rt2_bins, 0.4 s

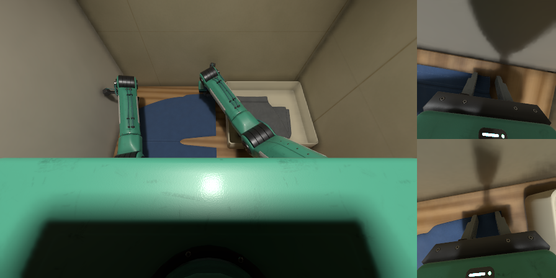R 731 -4 17, 35 0 -94, 1 -100 0, 40. L 615 432 17, 0 35 -94, 100 0 0, 42. Base. Head 0 66. Camera 114 1 748, 40 0 -91, 0 -100 0

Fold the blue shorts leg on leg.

0 128 128 127 128 127 127 175 128 128 127 128 129 126 170 128 128 128 128 128
